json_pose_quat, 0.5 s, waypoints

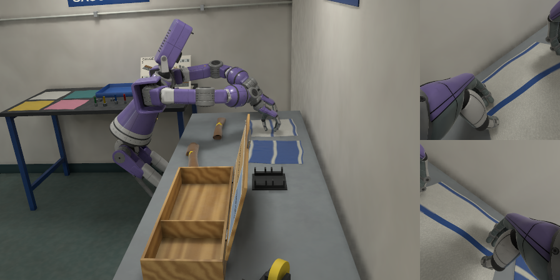R 689 -105 893, 0 0 -100, 100 0 0, 30, tips 15 25 125, 21 69 126, 4 69 125, -12 70 121. L 685 104 894, 1 0 -100, -100 1 -1, 30, tips 14 -25 125, 21 -69 125, 4 -70 125, -13 -70 122. Base. Camera 611 -2105 1628, -12 92 -37, 99 10 -6
{"right": {"position": [0.689, -0.105, 0.893], "rotation": [0.002, 0.708, 0.706, 0.001], "gripper": 0.030, "thumb": [0.015, 0.025, 0.125], "index": [0.021, 0.069, 0.126], "middle": [0.004, 0.069, 0.125], "ring": [-0.012, 0.070, 0.121]}, "left": {"position": [0.685, 0.104, 0.894], "rotation": [0.001, -0.705, 0.709, -0.003], "gripper": 0.030, "thumb": [0.014, -0.025, 0.125], "index": [0.021, -0.069, 0.125], "middle": [0.004, -0.070, 0.125], "ring": [-0.013, -0.070, 0.122]}, "base": [0.000, 0.000, 0.000]}

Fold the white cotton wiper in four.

{"right": {"position": [0.689, -0.105, 0.874], "thumb": [0.015, 0.024, 0.125], "index": [0.021, 0.069, 0.125], "middle": [0.004, 0.069, 0.126]}, "left": {"position": [0.689, 0.104, 0.874], "thumb": [0.015, -0.024, 0.125], "index": [0.021, -0.069, 0.126]}}
